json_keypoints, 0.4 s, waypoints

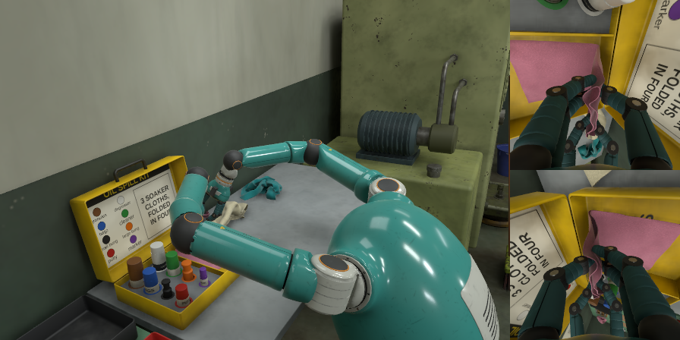R 660 -48 979, 39 31 -87, -91 1 -41, 0, tips 0 -6 145, 12 4 147, -12 3 147. L 663 41 981, 41 -14 -90, 91 0 42, 0, tips 0 7 145, 12 -6 148, -12 -5 147. Base. Camera -185 901 1643, 51 -78 -37, -85 -53 -6
{"right": {"points": [612.7, -85.4, 1082.4, 668.6, -47.8, 982.6, 650.4, -47.6, 974.4], "thumb": [0.0, -6.4, 145.3], "index": [11.5, 3.6, 146.7], "middle": [-11.5, 3.3, 146.9]}, "left": {"points": [613.2, 57.4, 1089.1, 671.8, 41.1, 985.2, 653.7, 41.1, 976.9], "thumb": [0.0, 6.8, 145.0], "index": [11.5, -5.8, 147.9], "middle": [-11.5, -4.7, 147.2]}, "base": [0.0, 0.0, 0.000]}

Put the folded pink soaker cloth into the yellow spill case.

{"right": {"points": [562.7, -88.6, 1035.3, 607.5, -48.0, 931.2, 588.5, -47.9, 925.0], "thumb": [0.0, 25.6, 122.8], "index": [11.5, -22.2, 131.6], "middle": [-11.5, -24.2, 130.2]}, "left": {"points": [565.3, 55.7, 1043.1, 612.5, 42.2, 933.1, 593.0, 42.2, 926.7], "thumb": [0.0, -24.7, 124.1], "index": [11.5, 22.9, 130.3], "middle": [-11.5, 22.2, 131.2]}, "base": [-0.1, -0.2, 0.000]}
